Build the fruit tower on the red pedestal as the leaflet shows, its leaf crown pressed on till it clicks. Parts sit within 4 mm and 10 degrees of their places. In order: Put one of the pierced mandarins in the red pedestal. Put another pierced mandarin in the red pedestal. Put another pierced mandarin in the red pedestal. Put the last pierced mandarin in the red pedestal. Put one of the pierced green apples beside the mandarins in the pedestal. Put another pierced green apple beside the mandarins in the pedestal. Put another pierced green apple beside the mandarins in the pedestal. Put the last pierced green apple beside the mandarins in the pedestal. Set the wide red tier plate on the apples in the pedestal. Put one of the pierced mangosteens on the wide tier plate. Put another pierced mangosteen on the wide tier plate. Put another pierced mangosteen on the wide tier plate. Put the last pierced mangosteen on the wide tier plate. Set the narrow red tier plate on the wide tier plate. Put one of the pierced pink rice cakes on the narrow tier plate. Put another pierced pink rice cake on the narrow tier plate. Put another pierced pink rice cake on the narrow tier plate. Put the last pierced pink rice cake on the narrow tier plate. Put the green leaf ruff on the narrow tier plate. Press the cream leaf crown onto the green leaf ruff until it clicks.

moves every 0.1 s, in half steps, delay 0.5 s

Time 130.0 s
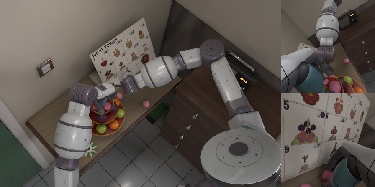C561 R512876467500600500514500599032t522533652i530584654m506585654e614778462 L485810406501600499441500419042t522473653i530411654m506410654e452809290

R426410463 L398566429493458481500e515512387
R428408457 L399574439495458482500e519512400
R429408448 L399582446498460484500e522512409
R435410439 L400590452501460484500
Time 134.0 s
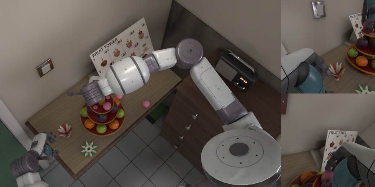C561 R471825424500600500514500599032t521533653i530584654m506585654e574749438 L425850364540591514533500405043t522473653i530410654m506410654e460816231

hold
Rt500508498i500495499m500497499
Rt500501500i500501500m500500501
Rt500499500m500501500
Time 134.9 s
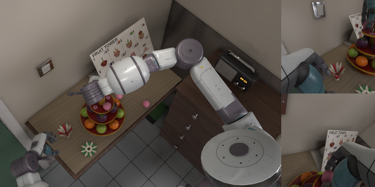C561 R471825424500600500514500599035t521531653i530586654m505586655e574749438 L425850364540591514533500405043t522473653i530410654m506410654e460816231

Rt500497500i500501500m500501500
hold
R500486500i500501500
R500464500
R502432501
R503406502
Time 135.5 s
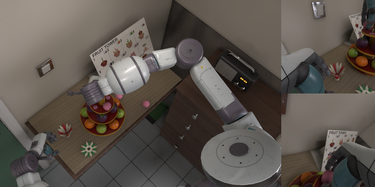C561 R471825424500600500514500599041t521527653i530588654m505590655e574749438 L425850364540591514533500405043t522473653i530410654m506410654e460816231

R517400514500492500500
R538416530499482497500
R564452548499476497500
R585492557499470497500e607488555
R597530556501466496500e620506561
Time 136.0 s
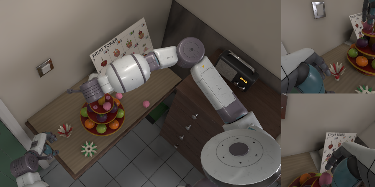C561 R471815424500600500514500599042t521527653i530589654m505590655e576743437 L425850365540591514533500405043t522473653i530410654m506410654e460816231

R600556545499466494500e617524559
R596572533499466494500e611536553
R591582525501466496500e607540545
R587592517501466496500e603546540
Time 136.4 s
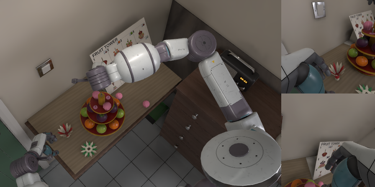C561 R480801431501600501500499600042t521527653i530589654m505590655e593737445 L425850364540591514533500406043t522473653i530410654m506410654e460816231

R584594511501466496500e596546533
R580598506501466496500e591550525 Le500500500
R578604502501466496500e590558524
R573600499501466498500e585552516
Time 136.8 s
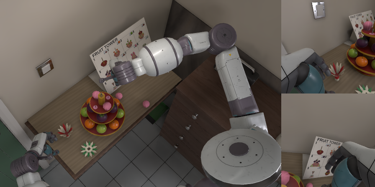C561 R499810440504600502478499598042t521527653i530589654m505590655e611741454 L425850365540591514533500406043t522473653i530410654m506410654e460816231

R575606492501466496500
R568604488502466497500
R561600488501466498500
R549588487501472498500e549544502
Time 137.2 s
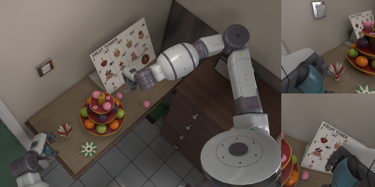C561 R519833444508600505451499587042t521527653i530589654m505590655e636754462 L425850364540591514533500406043t522473653i530410654m506410654e460816231

R536568490501480498500e533532501
R519542493500488500500e517518499
R508522498
R500504500
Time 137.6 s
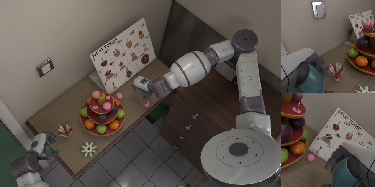C561 R532852443509599509433499574042t521527653i530589654m505590655e648763464 L425850364540591514533500406043t522473653i530410654m506410654e460816231

hold
hold
hold
R502520504t500498500i500502500m500502500
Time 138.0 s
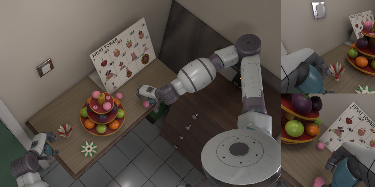C561 R540868441509599511421500562042t521527653i530589654m505590655e656770464 L425850364540591514533500405043t522473653i530410654m506410654e460816231

R504538508t500496500i500504500m500504500
R504550508
R504550505
R502542501
